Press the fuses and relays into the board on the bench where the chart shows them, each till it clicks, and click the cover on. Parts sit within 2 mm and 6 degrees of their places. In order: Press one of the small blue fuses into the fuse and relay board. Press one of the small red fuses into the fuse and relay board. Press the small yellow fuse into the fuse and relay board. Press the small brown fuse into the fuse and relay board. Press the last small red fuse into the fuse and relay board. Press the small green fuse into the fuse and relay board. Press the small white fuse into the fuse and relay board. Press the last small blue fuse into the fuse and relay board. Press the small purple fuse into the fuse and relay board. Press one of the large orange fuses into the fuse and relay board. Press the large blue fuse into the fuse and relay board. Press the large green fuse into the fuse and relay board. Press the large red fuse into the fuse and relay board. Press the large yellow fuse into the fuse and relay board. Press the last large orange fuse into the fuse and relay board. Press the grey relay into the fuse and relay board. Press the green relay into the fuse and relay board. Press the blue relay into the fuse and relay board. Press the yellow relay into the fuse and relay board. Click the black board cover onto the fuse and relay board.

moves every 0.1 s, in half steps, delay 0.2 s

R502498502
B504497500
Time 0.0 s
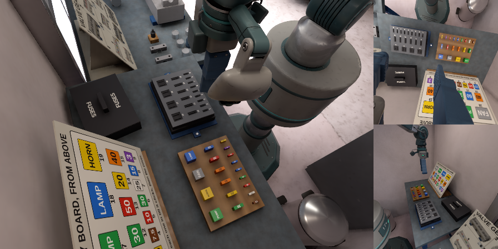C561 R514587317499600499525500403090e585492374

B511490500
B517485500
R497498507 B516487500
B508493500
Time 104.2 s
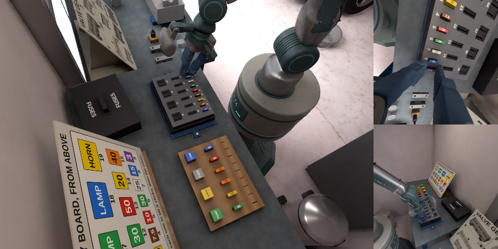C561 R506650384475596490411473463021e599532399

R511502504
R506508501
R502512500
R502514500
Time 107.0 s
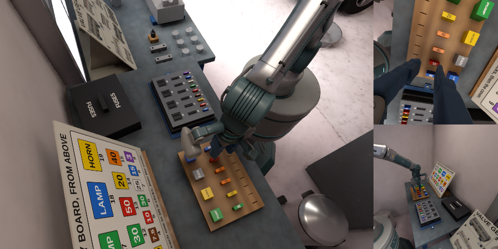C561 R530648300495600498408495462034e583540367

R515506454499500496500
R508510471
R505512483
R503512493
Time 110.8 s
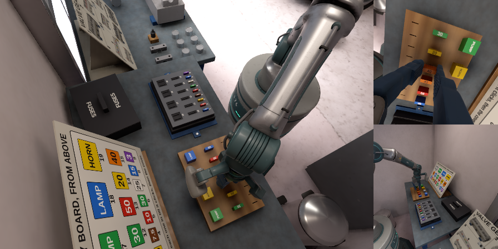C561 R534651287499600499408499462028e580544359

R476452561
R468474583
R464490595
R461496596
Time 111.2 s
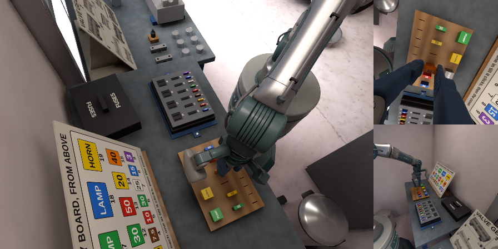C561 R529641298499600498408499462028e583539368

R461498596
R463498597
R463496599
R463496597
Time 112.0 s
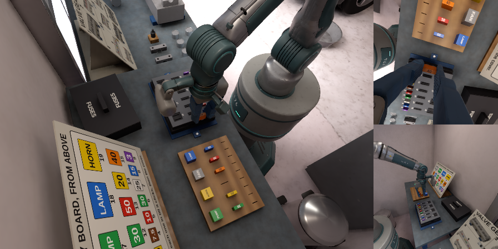C561 R514641334499600498408499462028e584535385

R491516527
R495518513
R501514504
R502510500
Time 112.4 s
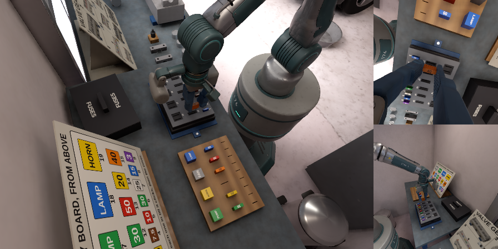C561 R510644342499600499408499462028e583535386

R502506500
hold
hold
hold
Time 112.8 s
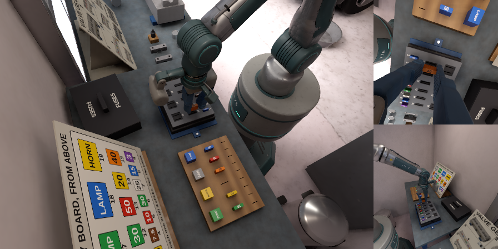C561 R510647342499600499408499462028e582536385

R502506500
R502512502500500502500
R502514502
R502510500
R502510500
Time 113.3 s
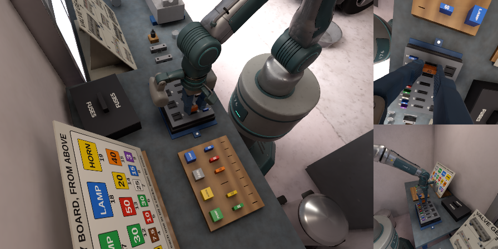C561 R510649343498600499408498462028e581536385

R502512502
R502514502
R502516502
R502518502
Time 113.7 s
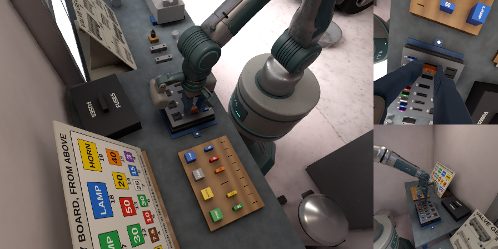C561 R510651342498600499408498462028e580536384

R502522502
hold
hold
R502508502
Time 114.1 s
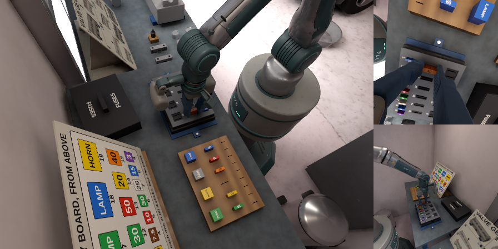C561 R510653342498600499408498462028e579536383

R502500502502500500510
R502498502502500500506
hold
R504496503
R502494502
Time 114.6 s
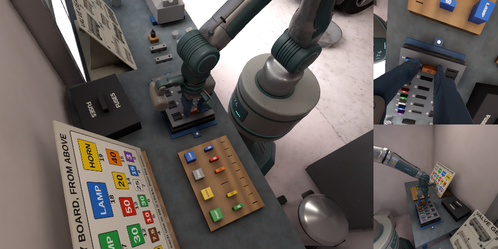C561 R510653342499600500408499462037e579537383

R500484500
R500474500
R501466492
R505462483
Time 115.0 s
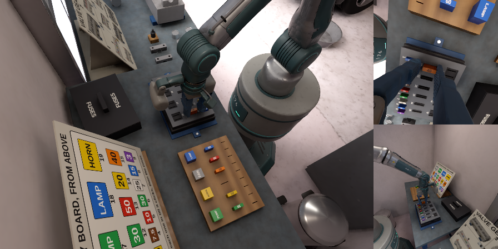C561 R510651342498600500408498462034e581536384

R516470458
R529484434498500500500
R536496417
R539500414
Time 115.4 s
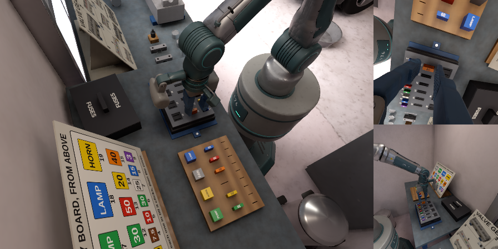C561 R512645336498600500408498462034e583536383

R535504421
R531510435498500498500
R523518453
R516526470
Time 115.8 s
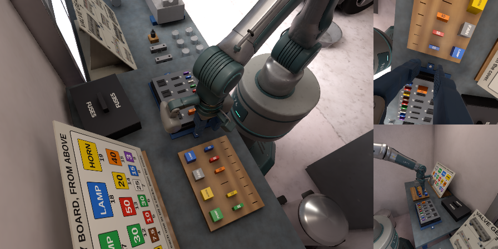C561 R520645318498600500408498462034e582537376

R509524485
R505520495
R502514500
R502510502
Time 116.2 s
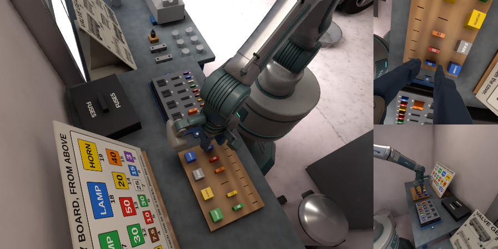C561 R523651312499600499408499462034e580539372

hold
R502502502
hold
hold
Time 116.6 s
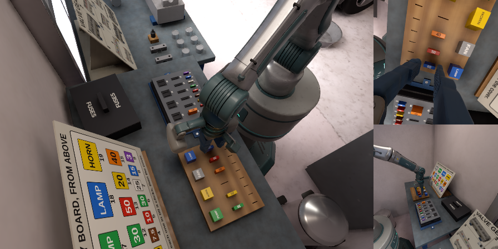C561 R523653312499600499408499462034e579539371

hold
R502504502
R502512502
R502518502
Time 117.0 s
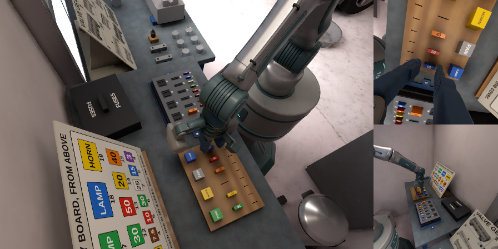C561 R523654312499600499408499462034e579539371

R502518502
R502514502
R504508503
R504504503
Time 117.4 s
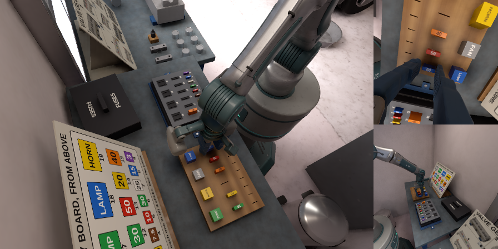C561 R523658312500600499408499462034e578540370

hold
R502500502
R502498502500500500483
hold
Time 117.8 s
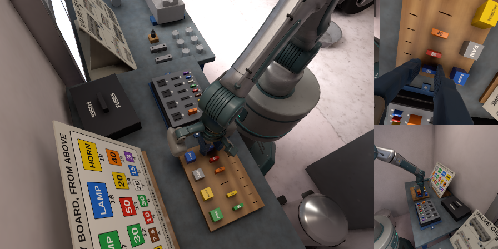C561 R523659312499600499408499462034e578540369

hold
hold
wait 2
R502486502
R502472502
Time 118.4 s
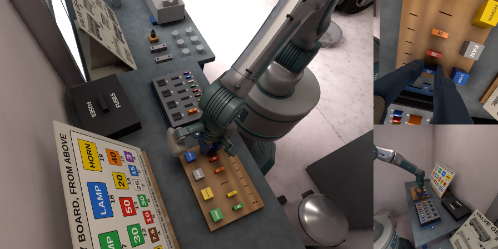C561 R523659312500600499408499462028e577541369

R502456502
R499446506
R494438519
R487436536
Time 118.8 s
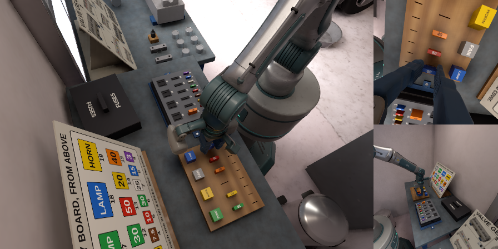C561 R523651312499600499408499462028e580539372

R476454565
R465476587
R461490598
R461496596
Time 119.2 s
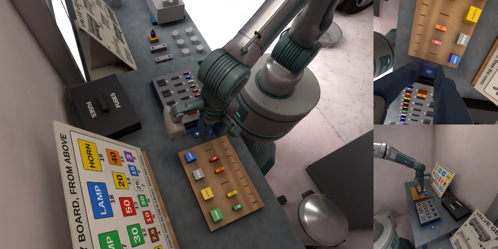C561 R518642325500600498408499462028e584536381

R467498587
R471502576
R479506559
R484514544
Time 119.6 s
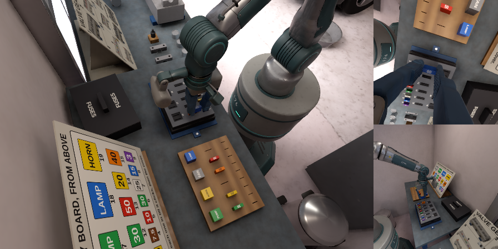C561 R510641343500600498408499462028e584535387

R491518527
R497518514
R501514504
R502510502
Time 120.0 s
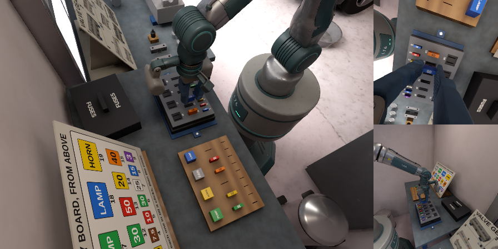C561 R508645349500600499408499462028e582535387

R502506500
R502502500
R502500500
hold
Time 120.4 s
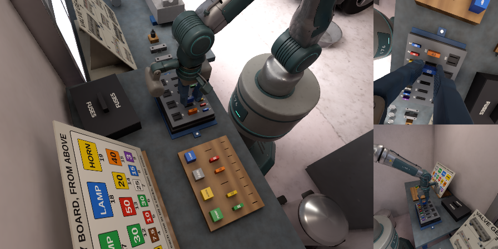C561 R507647349499600499408499462028e581535387

hold
hold
R502504502
R502508502
R502510500
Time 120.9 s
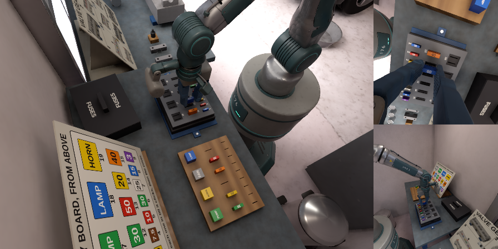C561 R508648349499600499408499462028e581536387

R502510500
R502510500
R502512500
R502514502
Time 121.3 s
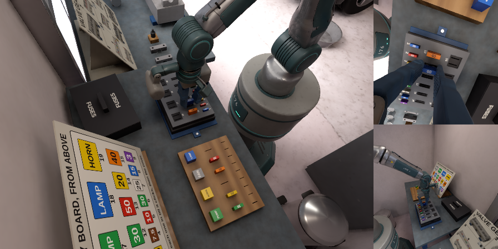C561 R508650349499600499408499462028e580536386

R502516502
R502516502
R502520502
hold
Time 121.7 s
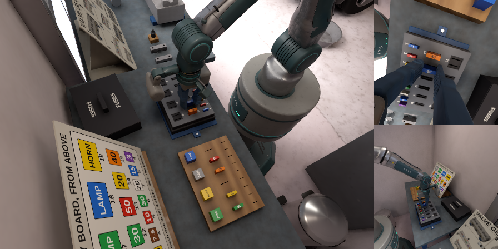C561 R508652349500600499408499462028e579536386

R502512502
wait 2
R502506502
R502500502500500502510
R502498502500500502506
hold
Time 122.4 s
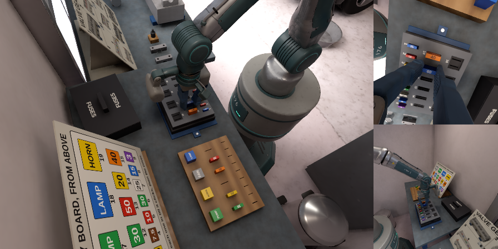C561 R507653349499600499408499462028e579536386

hold
R502494500
R502484500
R500474498
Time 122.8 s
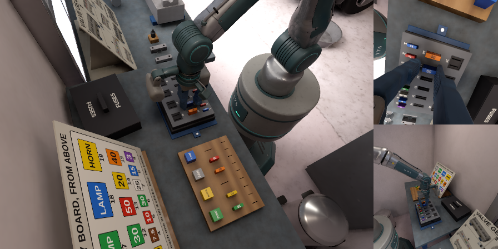C561 R507653349499600499408499462034e579536386

R502464488
R509462475
R520472449
R533486425
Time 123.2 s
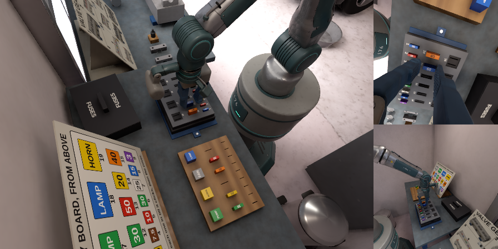C561 R508647347499600499408498462034e582535386

R540494406
R544498398
R546498397
R546500399
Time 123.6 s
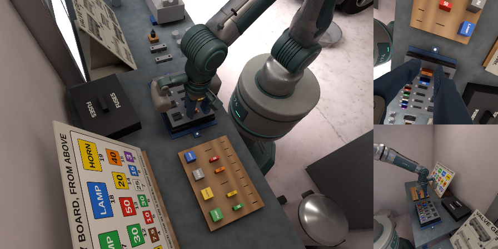C561 R515644331499600499408498462034e582536380

R544498398
R544498398
R544498396
R544500398
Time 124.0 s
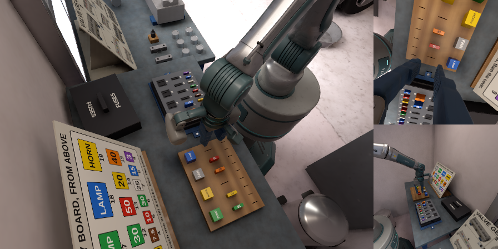C561 R524645308499600500408499462034e582539371

R544500398
R543498400
R539502410
R535508425
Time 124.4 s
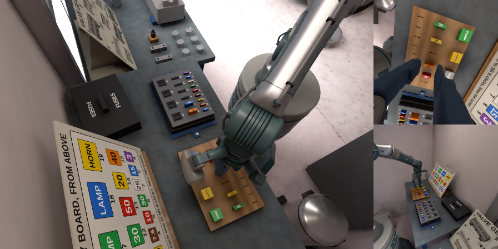C561 R534645286499600499408499462034e581544358

R525516444
R517522463
R510524480
R505522493
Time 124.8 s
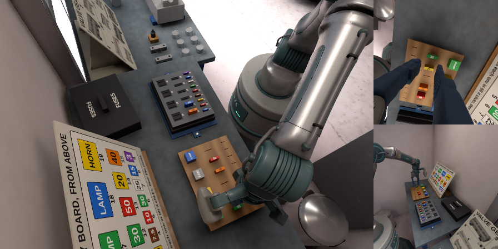C561 R540648270499600499408499462034e581548349

R502516500
R502510502
R502504502
R502502502
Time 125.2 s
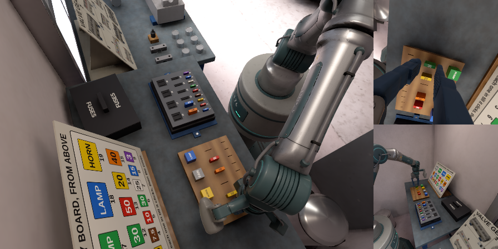C561 R541652269499600499408499462034e580550348

hold
hold
hold
R502504502
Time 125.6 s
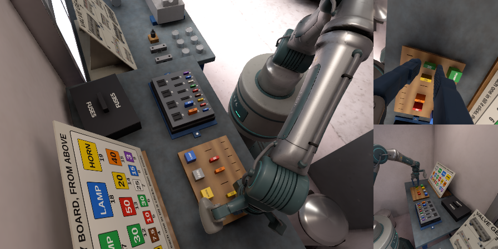C561 R541653269499600499408499462034e580550347

R502512502
R502518502
R502516500
R504514503
R504510503
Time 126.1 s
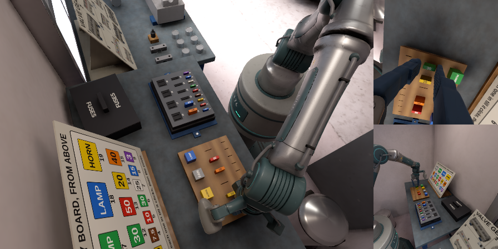C561 R541656269499600499408499462034e580551346

hold
R502500502
R502498502500500500483
hold
